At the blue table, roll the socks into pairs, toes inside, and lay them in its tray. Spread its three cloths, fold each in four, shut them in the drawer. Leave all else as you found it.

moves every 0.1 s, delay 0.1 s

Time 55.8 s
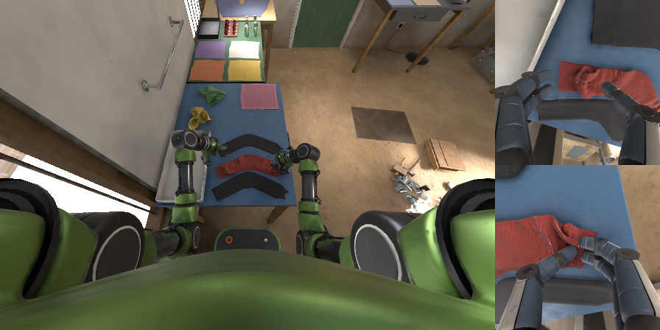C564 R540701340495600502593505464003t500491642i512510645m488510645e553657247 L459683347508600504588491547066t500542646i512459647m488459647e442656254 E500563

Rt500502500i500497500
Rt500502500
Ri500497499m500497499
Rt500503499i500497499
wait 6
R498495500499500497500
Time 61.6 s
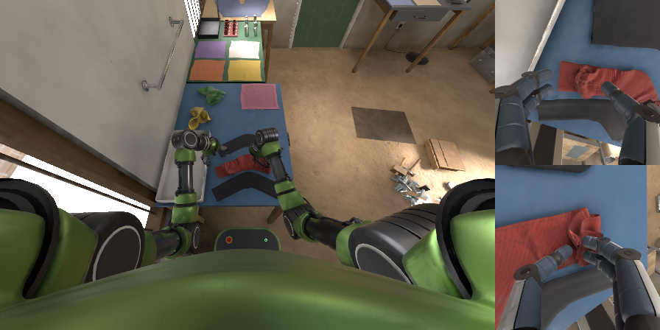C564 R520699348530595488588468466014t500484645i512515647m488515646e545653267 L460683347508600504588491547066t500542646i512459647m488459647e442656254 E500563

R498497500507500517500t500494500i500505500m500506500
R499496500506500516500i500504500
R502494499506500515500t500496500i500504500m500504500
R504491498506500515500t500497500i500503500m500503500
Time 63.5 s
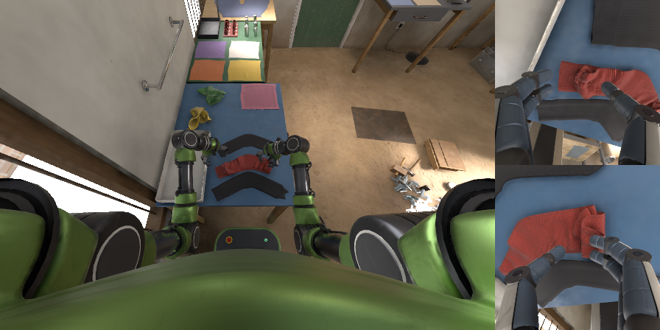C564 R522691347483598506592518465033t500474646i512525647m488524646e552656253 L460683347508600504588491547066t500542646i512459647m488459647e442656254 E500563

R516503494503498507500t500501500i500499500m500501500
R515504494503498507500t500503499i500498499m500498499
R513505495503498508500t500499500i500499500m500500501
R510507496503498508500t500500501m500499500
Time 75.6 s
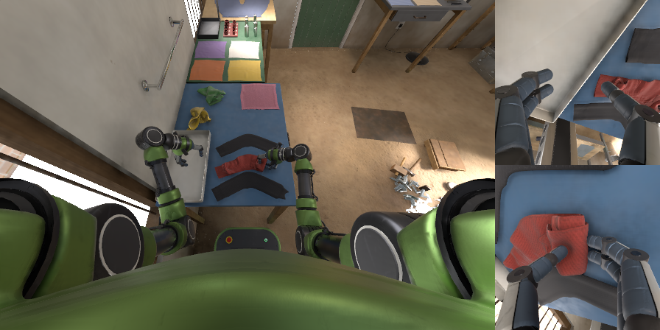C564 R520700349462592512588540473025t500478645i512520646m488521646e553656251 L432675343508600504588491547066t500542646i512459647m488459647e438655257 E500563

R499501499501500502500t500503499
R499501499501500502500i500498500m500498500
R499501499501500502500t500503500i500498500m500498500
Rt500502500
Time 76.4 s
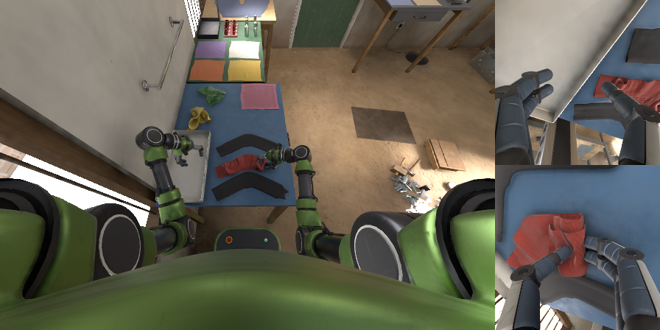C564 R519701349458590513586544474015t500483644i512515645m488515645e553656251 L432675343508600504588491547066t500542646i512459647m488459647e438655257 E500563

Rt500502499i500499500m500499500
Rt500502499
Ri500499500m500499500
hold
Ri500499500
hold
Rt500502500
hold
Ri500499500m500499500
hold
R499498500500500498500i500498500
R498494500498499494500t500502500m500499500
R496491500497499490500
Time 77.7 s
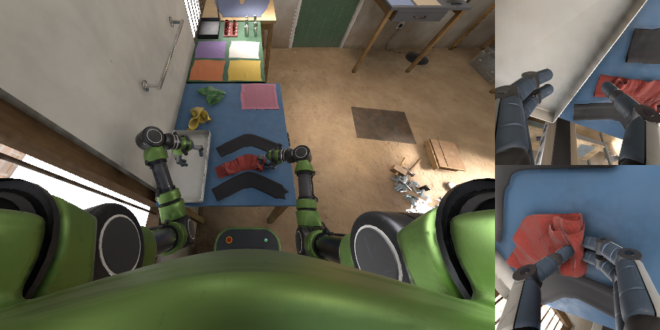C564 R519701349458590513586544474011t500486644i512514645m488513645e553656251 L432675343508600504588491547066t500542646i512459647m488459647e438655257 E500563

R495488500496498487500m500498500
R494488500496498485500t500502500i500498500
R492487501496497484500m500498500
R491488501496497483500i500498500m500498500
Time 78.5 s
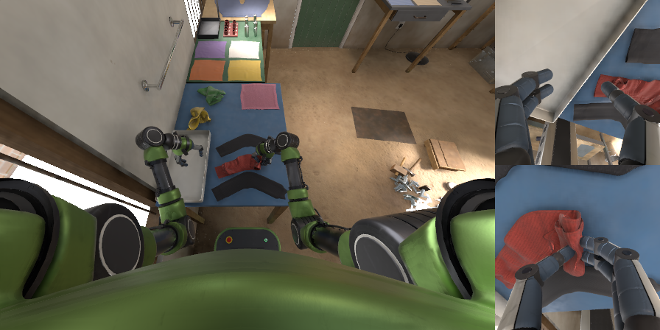C564 R515694349492600503597508478006t500488644i512511646m488511646e550655260 L432675343508600504588491547066t500542646i512459647m488459647e438655257 E500563

R484493502496494480500t500502500
R483495502496494480500
R483498501497493480500
R482500501498493480500m500498499
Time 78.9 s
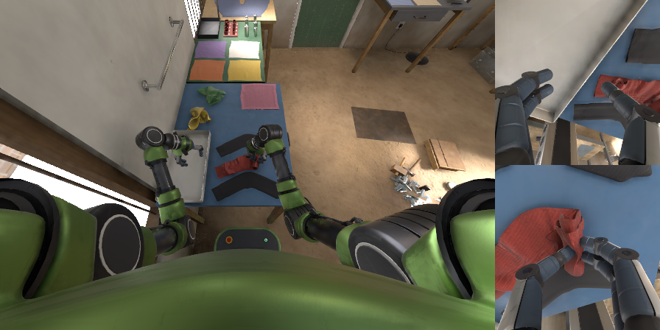C564 R510692350517599498597483485005t500489644i512511645m488511646e544653269 L432675343508600504588491547066t500542646i512459647m488459647e438655257 E500563

R482502501499492481500t500502499i500497499
R482503501499492482500
R483505501499493482500
R484506501499493483500
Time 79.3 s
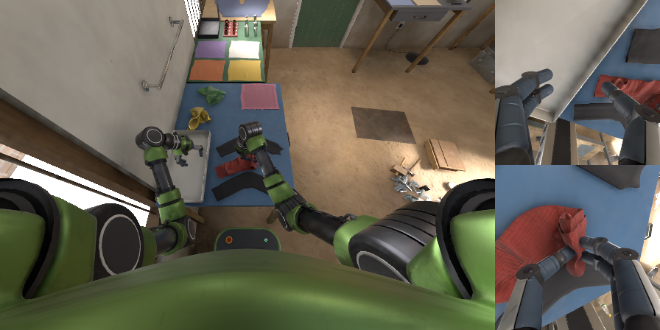C564 R504692351539592498592461495004t500489644i512511645m488510646e537649275 L432675343508600504588491547066t500542646i512459647m488459647e438655257 E500563

R484508500500493484500i500498500
R485509500500493486500
R486510500501494488500
R489509500501495490500i500497499
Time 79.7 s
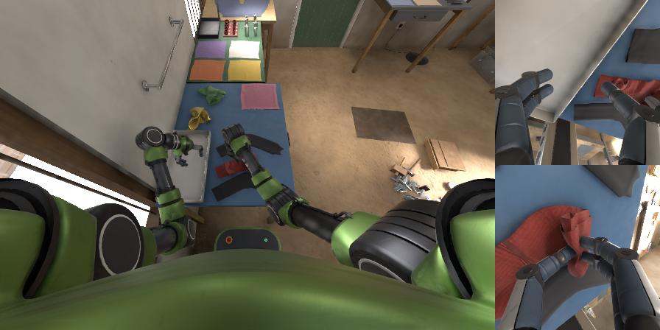C564 R499695351557582502582443502004t500489644i512511646m488510646e529646279 L432675343508600504588491547066t500542646i512459647m488459647e438655257 E500563

hold
hold
hold
hold
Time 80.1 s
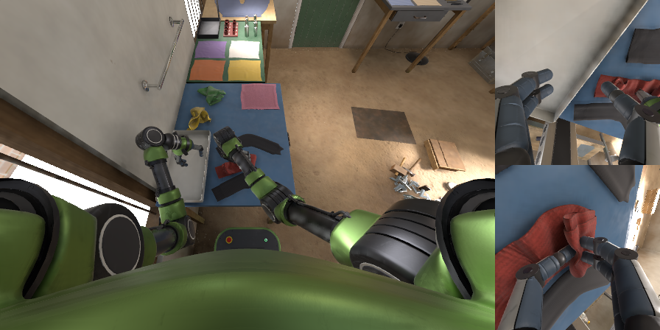C564 R496697352564576505576436505004t500489644i512511646m488510646e525644280 L432675343508600504588491547066t500542646i512459647m488459647e438655257 E500563

hold
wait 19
R501499499500500502500 L500499496500499500500
R501499499500500503500 L500499493500498500500
R501499499499500505500 L500499490500496500500
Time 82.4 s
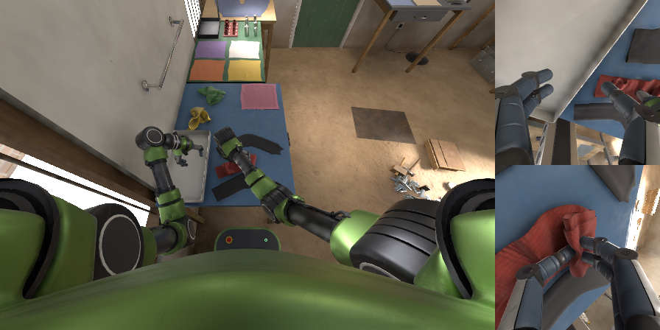C564 R496697352564577505577436505004t500489644i512511646m488510646e525644280 L432675343508600504588491547066t500542646i512459647m488459647e438656257 E500563

R501499499499500505500 L499499489501495500500
R501499499499500506500t500501500i500499499m500499500 L499499488501495500500
R500499499500500506500t500498501i500501500m500502500 L499500487501495500500
R500499500500500507500t500496502i500503501m500503501 L499499487500495499500
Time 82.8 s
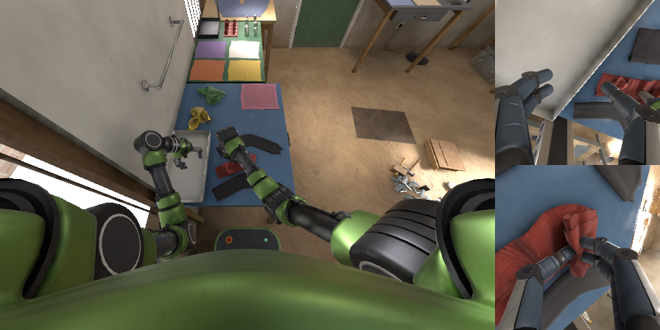C564 R496697352559581504580441506005t500489644i512511646m488510646e527645280 L432675339508600505585490552066t500542646i512459647m488459647e439656253 E500563

R499499500500500507500t500495502i500504501m500505501 L499499487500495499500
R499499499500500507500t500495501i500504501 L499499487501494499500
R498499499500500507500i500504500m500504500 L499499486501494500500
R498499499499500508500i500502500m500502500 L499500485501494500500
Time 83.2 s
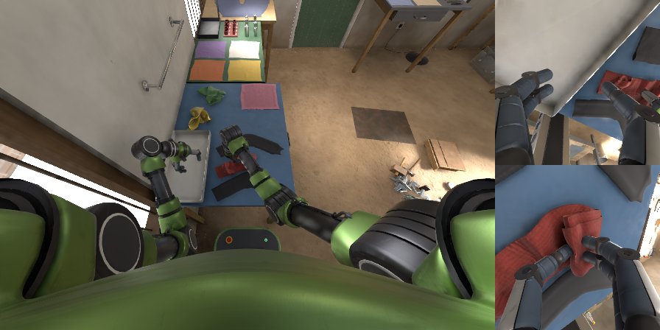C564 R495697352552585504585448506013t500484646i512515647m488515647e529646279 L431675335509599506581489557066t500542646i512459647m488459647e441657248 E500563

R498499499499500508500t500497500i500503500m500503500 L499499484500494500500
R498500499499500508500t500497500i500503500m500503500 L498499484500494500500
R497500499500500508500t500497500i500503500m500503500 L498499484500493500500
R495500499500500509500t500494500i500506500m500507500 L498500484501493500500
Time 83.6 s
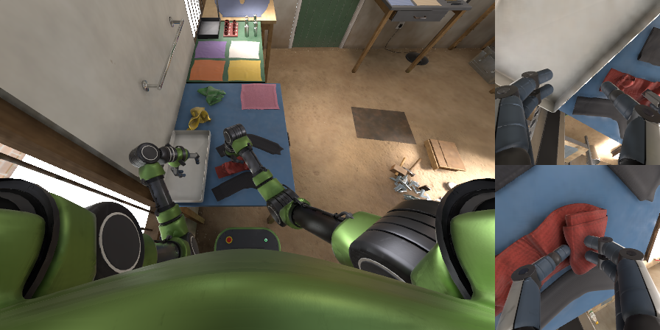C564 R494697352544590503590456506020t500481646i512518647m488518647e531647278 L430675330508599507577489563066t500542646i512459647m488459647e443657242 E500563

R494500499500500509500t500497500i500503500m500503500 L499500483501493499500
R496500498499500509500t500495500i500505500m500505500 L498499483501493499500
R498499499499500509500 L498499483500493499500
R501498499499500509500 L498499483500493500500
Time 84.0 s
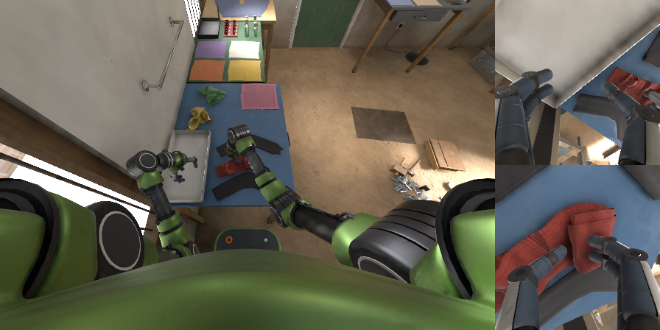C564 R492697352534594503594466507029t500476646i512523647m488523647e533648277 L429675325509599509571487569066t500542646i512459647m488459647e446656236 E500563

R502498499500500509500 L499500483501493500500
R502498499500500509500 L498500483501493500500
R502497499500500509500 L498500483501493500500
R502496499499500509500 L498499483501493500500
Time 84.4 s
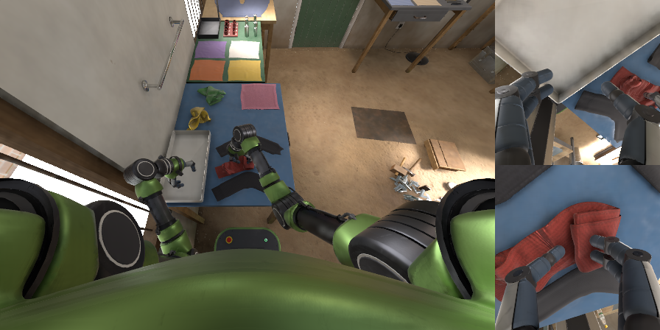C564 R492697351524597502597476507034t500474646i512525647m488525647e536649276 L428675319508599511565487575066t500542646i512459647m488459647e450656229 E500563

R502495500499500509500 L498499483500493499500
R502495500499500509500 L498499483500493499500
R503495500500500509500 L498500483500493499500
R503495499500500508500 L499500483501493500500
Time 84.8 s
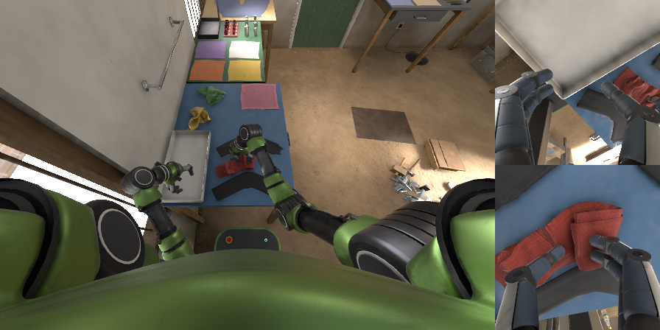C564 R492696352513599501599487507034t500474646i512525647m488525647e538650275 L427675314508599512558486580066t500542646i512459647m488459647e454654224 E500563

R503494499499500508500 L499500484501493500500
R504493499499500508500 L499499489
R504493500499500508500
R503495500500500506500
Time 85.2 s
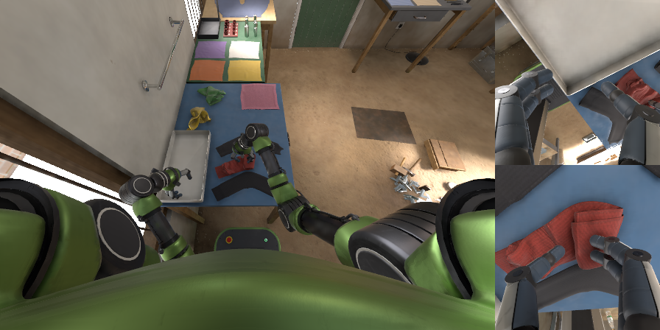C564 R492694352503600500600497507034t500474646i512525647m488525647e540651274 L427675309508599514552484584066t500542646i512459647m488459647e459652219 E500563

hold
hold
hold
hold
R504496499500503504500t500501500i500499500m500499500
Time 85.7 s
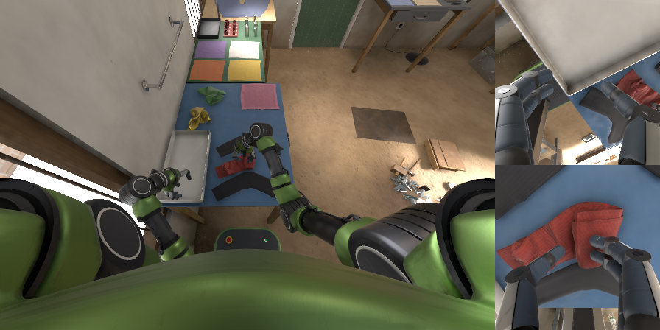C564 R493693352498600500600502507034t500474646i512525647m488525647e542651273 L427675308508599513551485584066t500542646i512459647m488459647e459652219 E500563

R508491499500506508500
R512488499499508512500
R512487499499508512500
R509491499500505509500
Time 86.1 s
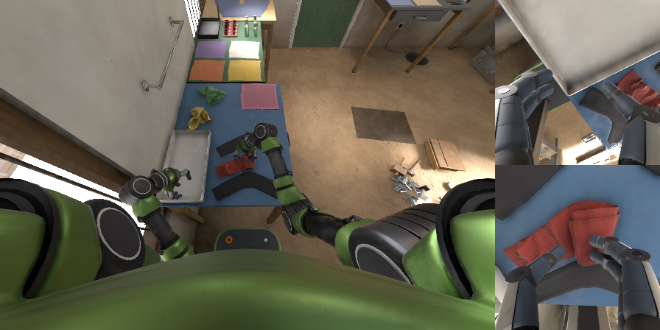C564 R495690352490600500600510502033t500474646i512524647m488524647e544652271 L427675308508599513551485584066t500542646i512459647m488459647e459652219 E500563

hold
hold
hold
R506500499500501502500
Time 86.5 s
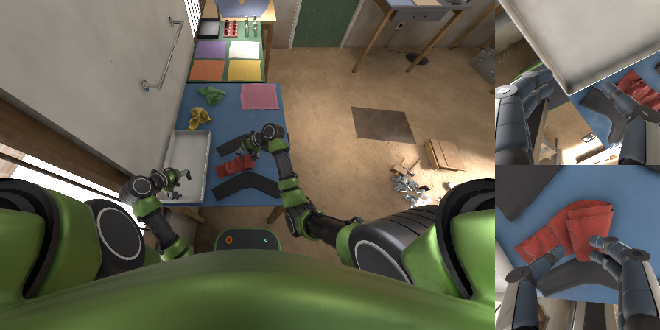C564 R497688352483598501598517497033t500474646i512524647m488524647e546653269 L426675308507599513551485584066t500542646i512459647m488459647e459652219 E500563

R511501499500502504500t500499500i500501500m500501500
R517502499500503507500
R518504498501503508500
R518506499501504509500
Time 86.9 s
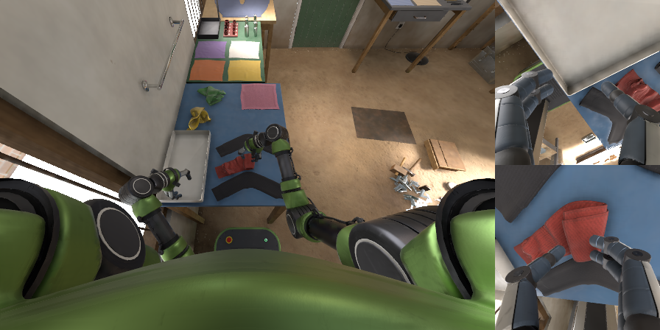C564 R500689352478598501598522495034t500474646i512525647m488525647e548653267 L427675308508599513551485584066t500542646i512459647m488459647e459652219 E500563

R515508499501504510500i500501500m500501500
R512509499501504510500
R508511499501504509500
R505514498
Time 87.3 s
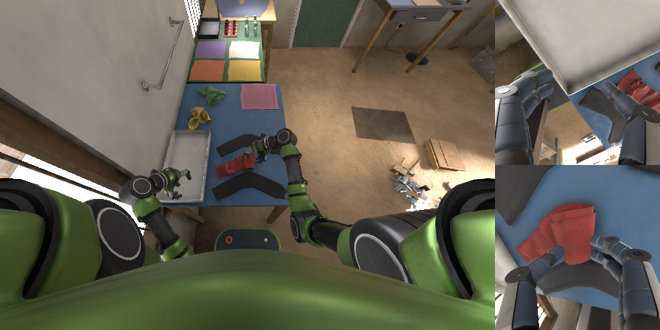C564 R505691352467594503594533491035t500474646i512526647m488525647e550654263 L426675308507599513551485584066t500542646i512459647m488459647e459652219 E500563

R502516499
R500518499500500501500
R500518499
R500512499
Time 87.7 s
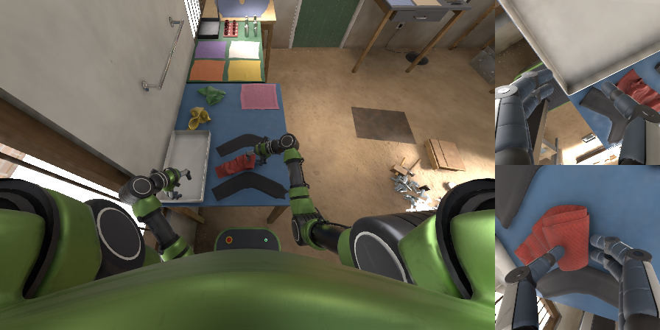C564 R506697352463593504592538489035t500474646i512526647m488526647e551655262 L426675308507599513551485584066t500542646i512459647m488459647e459652219 E500563

hold
hold
Rt500499499i500501500
R500501499
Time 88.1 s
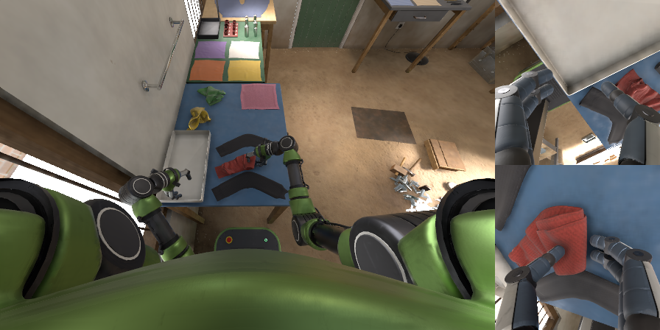C563 R508695359462593504592538489035t500473645i512525646m488525646e553650269 L429670316508599513552485584066t500542646i512459647m488459647e460648226 E500563

Rt500501499i500500499
R499501499500500501500t500505499i500497499m500498499
Rt500506499m500497499
R499501499500500502500t500506499i500496500m500497500
R499501499501500502500
R499501499501500502500m500498500
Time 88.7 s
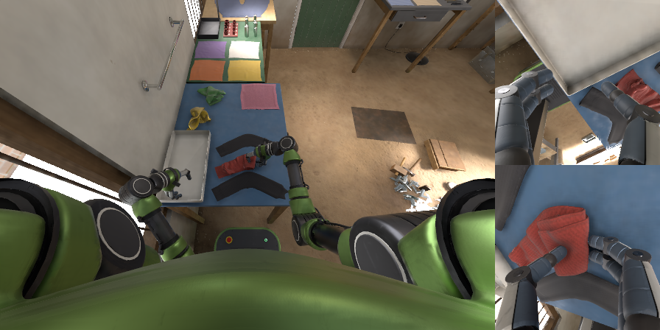C564 R505700352461592504592539489028t500477644i512522646m488523646e551655262 L426675308507599513551485584066t500542646i512459647m488459647e459652219 E500563

R499501499501500502500t500503500i500498500m500498500
R499501499500500502500i500498500m500498500
R499501499500500502500t500503500i500498500
R499502499500500502500t500503500i500498500m500498500
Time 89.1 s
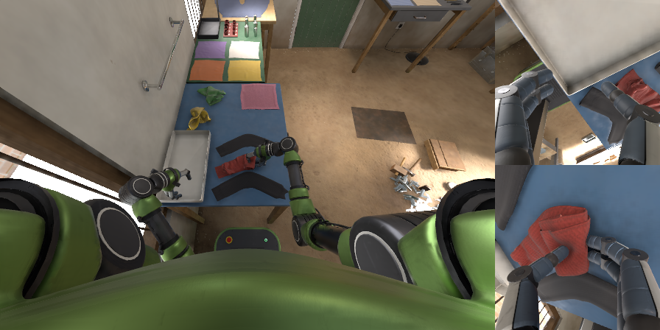C563 R507695359459591505590541489023t500479644i512520646m488520646e553650268 L429670316508599513552485584066t500542646i512459647m488459647e460648226 E500563

R499502499500500502500t500503499i500498500
Rt500503499i500498500m500498500
Rt500504499
hold
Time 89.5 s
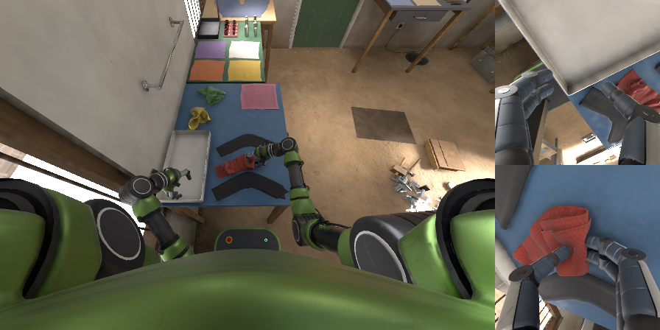C563 R507696359457590505589543489019t500481644i512517645m488518645e553650268 L429670316508599513552485584066t500542646i512459647m488459647e460648226 E500563

Ri500499500m500499500
hold
Ri500499500m500499500
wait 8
R499497499500500497500
R497493499499499493500
R495489499499498489500i500499500
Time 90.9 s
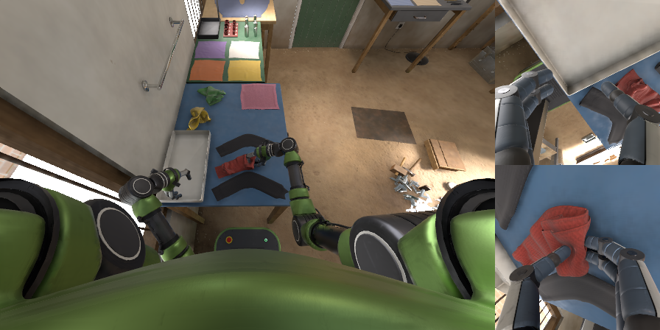C563 R507696359457590505590543489017t500482644i512516645m488517645e553650268 L429670316508599513552485584066t500542646i512459647m488459647e460648226 E500563

R494487499499497488500t500503500m500499500
R494486499499497487500
R493486498499497486500i500498500m500498500
R492487498499496485500t500502500
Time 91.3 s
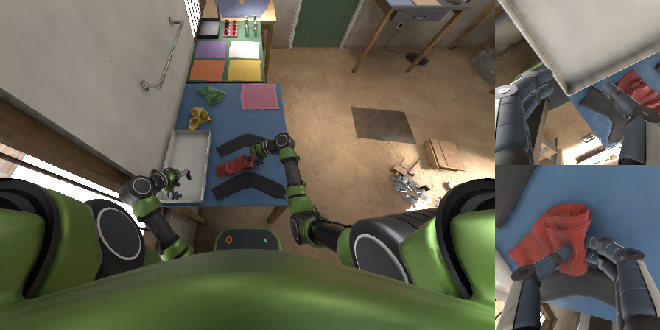C564 R503697352470595503595530492015t500484644i512516646m488517645e550654263 L427675308507599513551485584066t500542646i512459647m488459647e459652219 E500563

R490488498499496484500i500498500m500498500
R489489498500495484500t500502500i500498500m500498500
R488490497500494484500t500502500m500498500
R486490497500493484500t500503499i500498499m500497499
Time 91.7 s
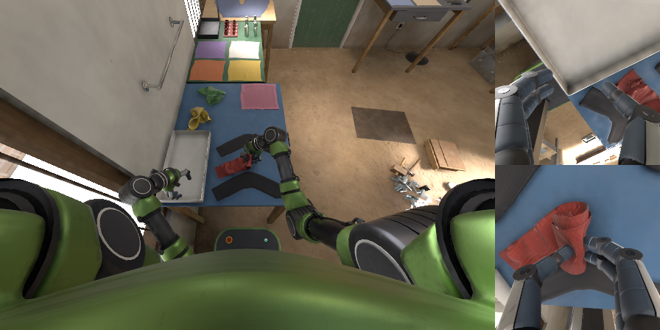C564 R500693351488599501599512496012t500486644i512515646m488515646e546653268 L426675308507599513551485584066t500542646i512459647m488459647e459652219 E500563

R485491496500492483500i500497499
R484492496501492483500
R484494495501492483500m500498500
R483497495501493484500
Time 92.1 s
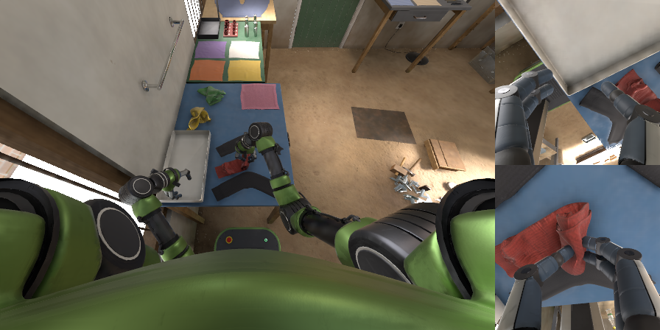C564 R496690350509600501599491506009t500487644i512513645m488514645e541651272 L427675308507599513551485584066t500542646i512459647m488459647e459652219 E500563

R483499495502492484500
R483501495502491484500
R483502496503491485500t500502500
R483504495503491485500
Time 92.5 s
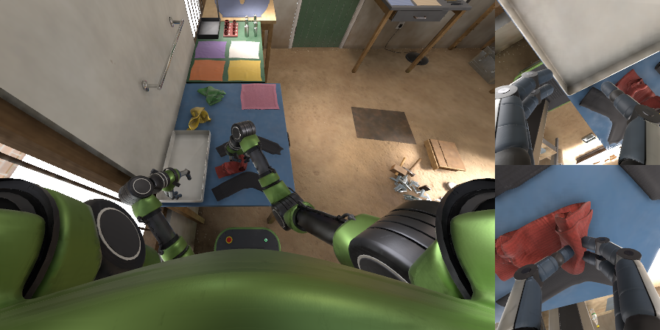C564 R490689349528596505595472515009t500487644i512513645m488513646e534649276 L427675308507599513551485584066t500542646i512459647m488459647e459652219 E500563

R483505495503491486500
R484506495503492487500i500498500m500498500
R485507495504492488500t500502499
R486508495504492489500
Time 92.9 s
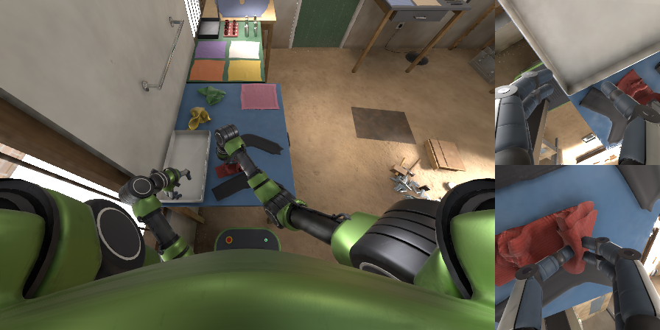C564 R485691347544589512586455523008t500488644i512513645m488513646e527646277 L427675308507599513551485584066t500542646i512459647m488459647e459652219 E500563

R487510495504492489500t500503499i500497499m500498499
R488511496503493490500
R489511496503494492500
R493507497502496495500
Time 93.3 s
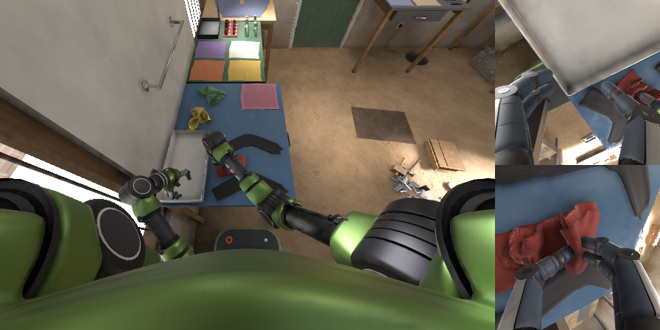C564 R480694346554582520577443528007t500488644i512512646m488512646e522645277 L427675308508599513551485584066t500542646i512459647m488459647e459652219 E500563

hold
hold
R501500499500500500500
hold
hold
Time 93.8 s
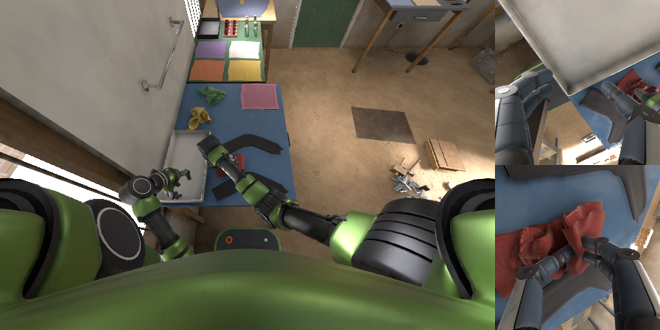C564 R478696346557579523573438530007t500489644i512512646m488512646e520644277 L427675308508599513551485584066t500542646i512459647m488459647e459652219 E500563

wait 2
R500499499499500503500
R500499499498500506500
R499499499497500509500t500501500i500499500m500499500
R498499499496500510500t500495501i500504501m500503501
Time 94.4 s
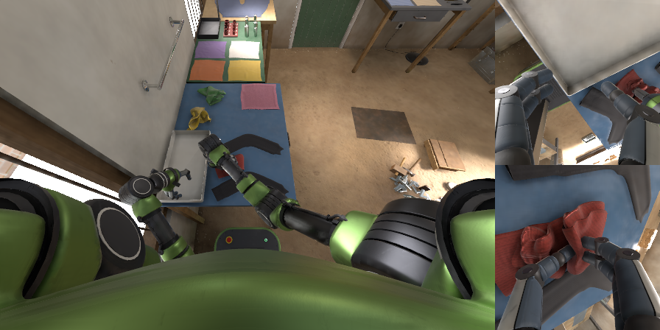C564 R478696346554581522575442531007t500489644i512512646m488512646e521644277 L427675308508599513551485584066t500542646i512459647m488459647e459652219 E500563

R497499498496500511500t500492501i500506501m500506501
R496500497495500512500t500493501
R494501496495500512500t500488501i500511500m500513500
R492501496494500513500t500496500i500504500m500505500
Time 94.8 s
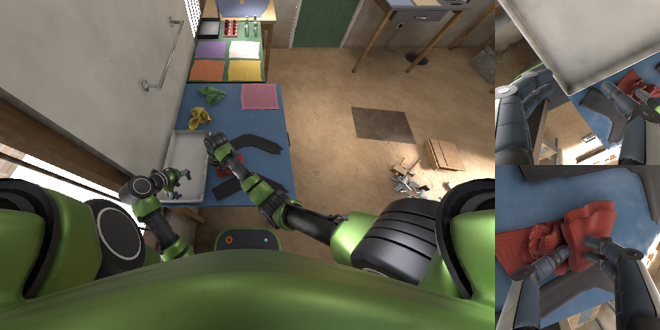C564 R476697345542589517582454534019t500481645i512518647m488518647e523645276 L427675308508599513551485584066t500542646i512459647m488459647e459652219 E500563

R494500497494500514500t500493500i500508500m500507500
R498499498494500514500t500496500
R501497499495500515500
R503496500495500515500i500503500m500502500
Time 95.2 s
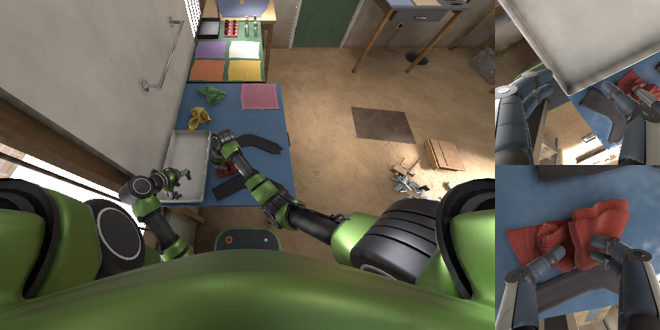C564 R474697344527596511588471537035t500474645i512526647m488526647e526646277 L427675308508599513551485584066t500542646i512459647m488459647e459652219 E500563

R503493500494500515500
R504492501494500514500m500501500
R505490501494500514500
R505489501494500513500i500499500
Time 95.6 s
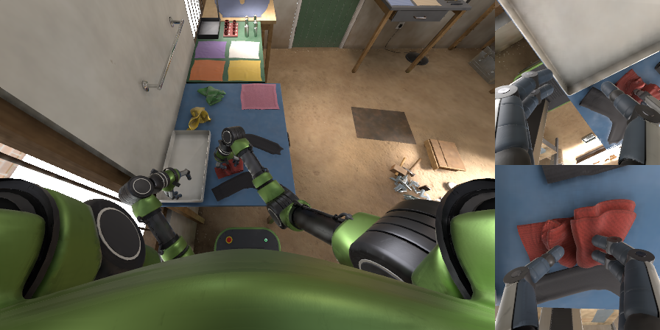C564 R474695344510599504592489538038t500473645i512528647m488527647e531648277 L427675308508599513551485584066t500542646i512459647m488459647e459652219 E500563

R506488501495500513500
R507487502495500513500m500499500
R507486502495500512500
R507485502495500511500
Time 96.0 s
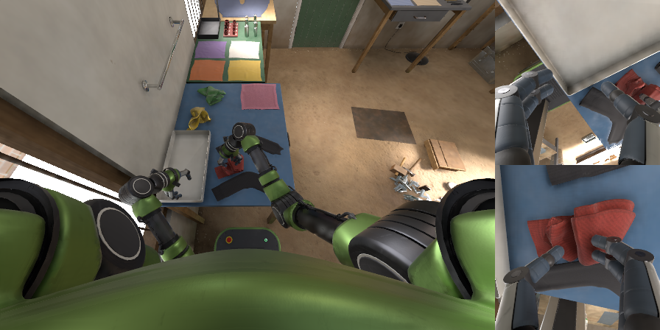C564 R476691345494600498592507538037t500473645i512527647m488527647e535648277 L427675308508599513551485584066t500542646i512459647m488459647e459652219 E500563

R508485502496500510500
R508486502497500509500
R506491501498500506500
hold
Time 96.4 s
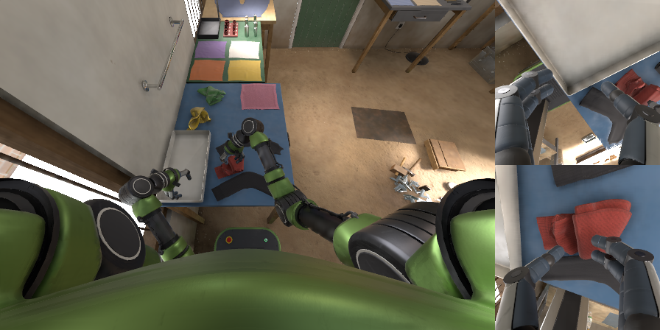C564 R478686346482598493591519537037t500473646i512527647m488526647e537648278 L427675308508599513551485584066t500542646i512459647m488459647e459652219 E500563

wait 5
R500499499
hold
R503499500500502501500
R508500501499504502500t500499500m500501500
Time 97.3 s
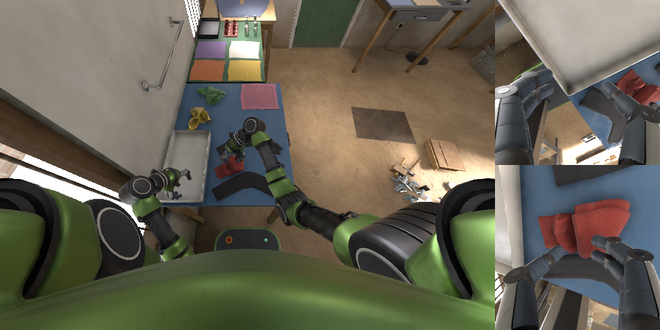C564 R478685346481598492591521537037t500473646i512527647m488526647e538648278 L427675308508599513551485584066t500542646i512459647m488459647e459652219 E500563

R513501502499506504500
R516502502499507505500
R517503502499508505500
R517504503499509505500i500501500
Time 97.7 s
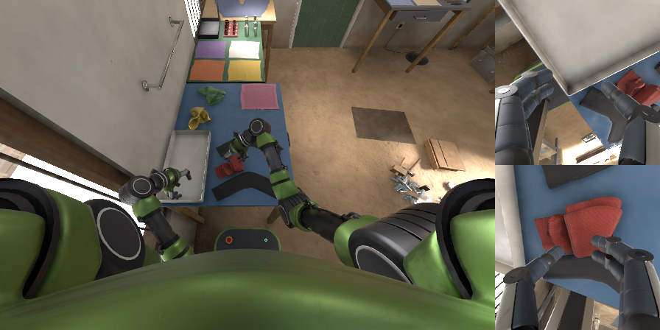C564 R482686347476597493592525530038t500472646i512527647m488527647e541650277 L427675308508599513551485584066t500542646i512459647m488459647e459652219 E500563

R516506502499509506500
R514508502499509506500t500499500m500501500
R512509501499510506500
R510510501498510506500
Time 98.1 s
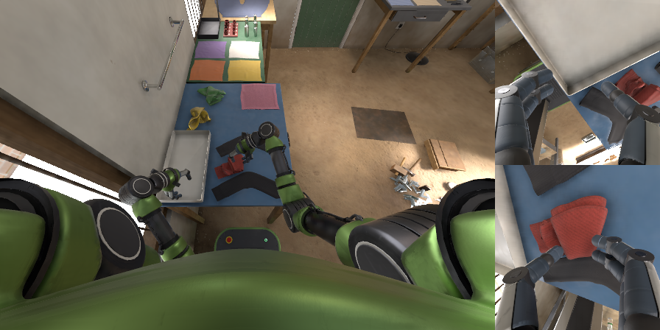C564 R487688348468595494593532520039t500471646i512528647m488528647e544651273 L427675308508599513551485584066t500542646i512459647m488459647e459652219 E500563

R508511501498509506500
R506512500499509506500
R503513500
R501516499500504502500
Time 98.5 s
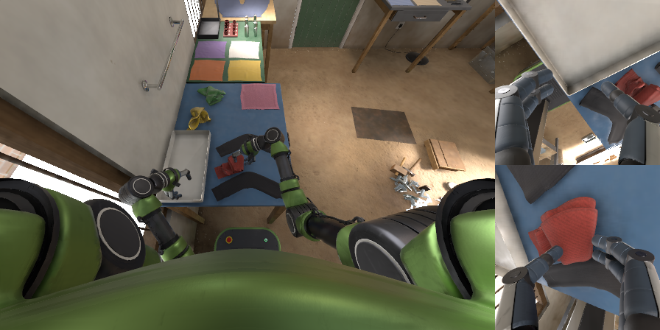C564 R490692349461592496592539509040t500471646i512528647m488528647e547653269 L427675308507599513551485584066t500542646i512459647m488459647e459652219 E500563

R500517499
R500518499
R500514499
hold
